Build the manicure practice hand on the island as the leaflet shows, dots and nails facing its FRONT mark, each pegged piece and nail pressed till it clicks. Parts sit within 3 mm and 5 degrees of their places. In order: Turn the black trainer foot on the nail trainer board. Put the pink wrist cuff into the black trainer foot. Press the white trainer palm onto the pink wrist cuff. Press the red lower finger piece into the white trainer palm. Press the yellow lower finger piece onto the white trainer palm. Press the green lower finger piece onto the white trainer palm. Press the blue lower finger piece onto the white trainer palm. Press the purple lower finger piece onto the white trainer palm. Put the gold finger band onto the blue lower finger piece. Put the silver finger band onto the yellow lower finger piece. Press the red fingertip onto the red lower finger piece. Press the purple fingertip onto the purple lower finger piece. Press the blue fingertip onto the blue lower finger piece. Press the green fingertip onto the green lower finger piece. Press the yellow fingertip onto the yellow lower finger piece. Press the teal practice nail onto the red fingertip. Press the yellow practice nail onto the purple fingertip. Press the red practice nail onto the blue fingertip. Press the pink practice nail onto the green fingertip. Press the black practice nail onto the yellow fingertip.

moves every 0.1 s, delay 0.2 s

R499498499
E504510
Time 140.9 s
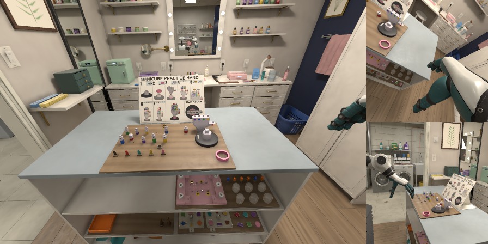C531 R593549305500600500510500599096t515488623i521606624m504606625r487607622l472604602e590489200 E506517

E514535
E526567
E536592
E538597
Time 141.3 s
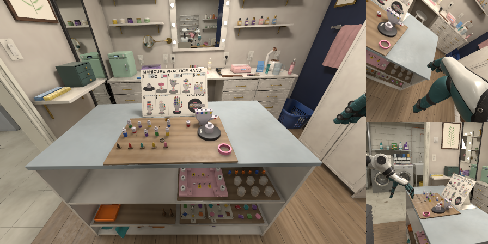C538 R596546301500600500515500599096t515488623i521606624m504606625r487607622l472604602e589487197 E508523

E532581
hold
hold
hold
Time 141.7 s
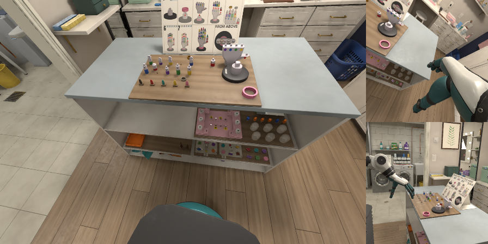C556 R606539292500600500527500596096t515488623i521606624m504606625r487607622l472604602e585479190 E516543

hold
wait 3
R498497500
R498493499e502497499
R498488498e501491498
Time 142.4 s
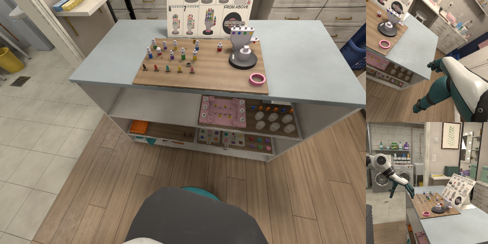C559 R608538291500600500529500596096t515488623i521606624m504606625r487607622l472604602e584478189 E517546

R498481498501500499500e501484498
R498477498e499477500
R498471498501500500500e497472500
R497462495502500500500e494471494
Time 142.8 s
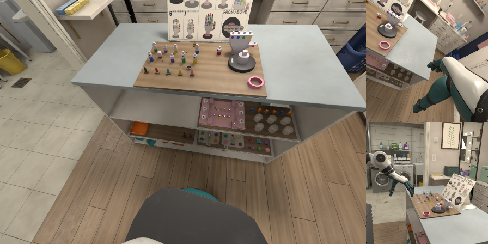C558 R608538293500600501529499596096t515488623i521606624m504606625r487607622l472604602e583477190 E517546

R497460493503500499500e496474489
R496462491503500499500e498477486
R496464491503500499500e499478486
R496463491503500499500e499478486
